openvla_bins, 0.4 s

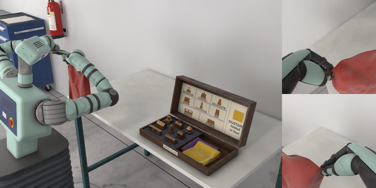R -318 -116 1856, -24 66 71, 75 -34 57, 0, tips 12 37 105, 19 42 105, 3 40 106. L -459 -183 2005, 22 94 26, -75 33 -57, 0, tips 13 -45 100, 19 -47 105, 4 -44 105. Base. Camera 953, -3 -90 -43

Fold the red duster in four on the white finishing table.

123 148 130 128 128 128 0 128 128 128 128 128 128 128 128 128 121 146 132 128 128 128 0 128 128 128 128 128 128 128 128 128 128 128 128
